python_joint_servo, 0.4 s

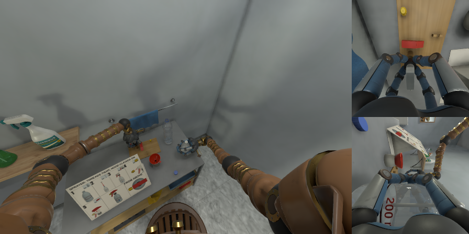R joints 34 30 -54 34 113 -99 -80, 579 -96 133, -16 99 1, 69 11 71, 4, tips 0 -18 174, 5 -4 173, -4 6 173, -20 2 171. L joints 48 57 -101 77 58 -72 98, 708 276 102, 3 -1 -100, -49 -87 0, 26, tips 0 22 178, 23 0 179, 0 -23 178, -23 0 178. Torso joints 574. Base. Camera 118 -10 1038, 67 -10 -74, -14 -99 0
right.servo_j([0.588, 0.518, -0.936, 0.586, 1.978, -1.730, -1.400])
right.gripper.move(0.004)
right.move_thumb(0.000, -0.018, 0.174)
right.move_index(0.005, -0.004, 0.173)
right.move_middle(-0.004, 0.006, 0.173)
right.move_ring(-0.020, 0.002, 0.171)
left.servo_j([0.832, 0.999, -1.764, 1.349, 1.020, -1.251, 1.718])
left.gripper.move(0.026)
left.move_thumb(0.000, 0.022, 0.178)
left.move_index(0.023, 0.000, 0.179)
left.move_middle(0.000, -0.023, 0.178)
left.move_ring(-0.023, 0.000, 0.178)
torso.move(0.574)
base.move(0.000, 0.000, 0.000)

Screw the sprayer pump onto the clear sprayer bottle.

right.servo_j([0.594, 0.516, -0.938, 0.596, 1.973, -1.726, -1.394])
right.gripper.move(0.000)
right.move_thumb(0.000, -0.008, 0.168)
right.move_index(-0.013, 0.000, 0.161)
right.move_middle(0.000, -0.013, 0.160)
right.move_ring(-0.009, 0.000, 0.166)
left.servo_j([0.926, 0.957, -1.815, 1.663, 0.756, -1.249, 2.056])
left.gripper.move(0.011)
left.move_thumb(0.000, 0.002, 0.167)
left.move_index(-0.007, 0.000, 0.161)
left.move_middle(0.000, 0.003, 0.161)
left.move_ring(0.005, 0.000, 0.161)
